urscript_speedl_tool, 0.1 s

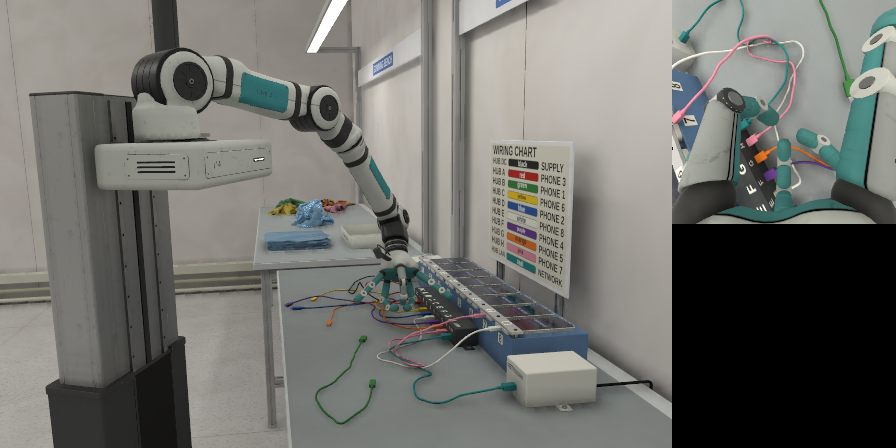R 153 438 1372, 2 79 -61, -2 61 79, 30, tips 0 -23 132, 112 -37 130, 14 19 132, -13 18 132, -112 -36 130. Base. Camera 1366, 0 16 99, 100 3 0

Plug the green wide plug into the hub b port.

speedl(in_tool([0.032, -0.013, 0.013, -0.11, 0.82, 1.08]), a=5)
rq_move(207)
set_thumb([0.000, 0.000, 0.000])
set_index([0.000, 0.000, 0.000])
set_middle([0.000, 0.000, 0.000])
set_ring([0.000, 0.000, 0.000])
set_little([0.000, 0.000, 0.000])
set_base([0.000, 0.000, 0.00])
